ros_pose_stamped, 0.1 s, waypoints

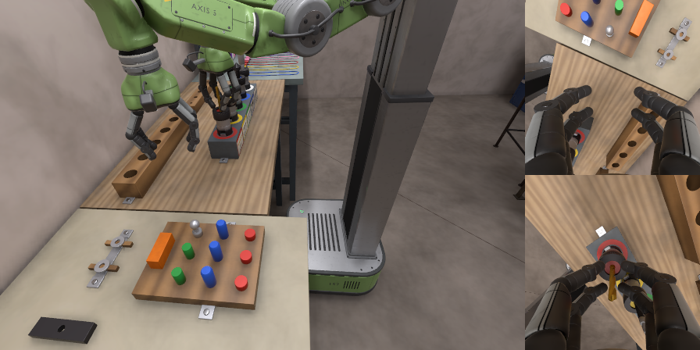R 391 162 1013, 0 0 -100, 85 -52 0, 22, tips 19 -18 147, 18 20 147, -18 16 146, -18 -16 146. L 439 409 1035, 0 -1 -100, 93 37 0, 60, tips 18 38 146, 18 -38 147, -18 -38 147, -18 38 146. Base. Camera 191 822 1304, 12 -76 -64, -99 -10 -7
right_pose: {position: {x: 0.3913, y: 0.1624, z: 1.0131}, orientation: {x: -0.872, y: -0.489, z: 0.000, w: 0.000}}
right_gripper: {position: 0.0219}
right_thumb: {thumb_x: 0.0187, thumb_y: -0.0178, thumb_z: 0.1470}
right_index: {index_x: 0.0184, index_y: 0.0200, index_z: 0.1466}
right_middle: {middle_x: -0.0184, middle_y: 0.0155, middle_z: 0.1463}
right_ring: {ring_x: -0.0184, ring_y: -0.0157, ring_z: 0.1463}
left_pose: {position: {x: 0.4387, y: 0.4087, z: 1.0347}, orientation: {x: 0.560, y: 0.829, z: -0.002, w: 0.002}}
left_gripper: {position: 0.0597}
left_thumb: {thumb_x: 0.0182, thumb_y: 0.0379, thumb_z: 0.1461}
left_index: {index_x: 0.0184, index_y: -0.0378, index_z: 0.1466}
left_middle: {middle_x: -0.0184, middle_y: -0.0378, middle_z: 0.1467}
left_ring: {ring_x: -0.0184, ring_y: 0.0378, ring_z: 0.1463}
base: {forward: 0.0000, left: 0.0000, turn_left: 0.000}

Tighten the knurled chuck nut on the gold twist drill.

right_pose: {position: {x: 0.3958, y: 0.1689, z: 1.0111}, orientation: {x: -0.869, y: -0.495, z: -0.002, w: -0.001}}
right_gripper: {position: 0.0481}
right_thumb: {thumb_x: 0.0187, thumb_y: -0.0314, thumb_z: 0.1471}
right_index: {index_x: 0.0184, index_y: 0.0332, index_z: 0.1466}
right_middle: {middle_x: -0.0184, middle_y: 0.0311, middle_z: 0.1471}
right_ring: {ring_x: -0.0184, ring_y: -0.0302, ring_z: 0.1471}
left_pose: {position: {x: 0.4383, y: 0.4086, z: 1.0348}, orientation: {x: 0.561, y: 0.828, z: -0.002, w: 0.002}}
left_gripper: {position: 0.0601}
left_thumb: {thumb_x: 0.0182, thumb_y: 0.0380, thumb_z: 0.1461}
left_index: {index_x: 0.0184, index_y: -0.0382, index_z: 0.1466}
left_middle: {middle_x: -0.0184, middle_y: -0.0384, middle_z: 0.1467}
left_ring: {ring_x: -0.0184, ring_y: 0.0376, ring_z: 0.1463}
base: {forward: -0.0006, left: 0.0000, turn_left: 0.000}
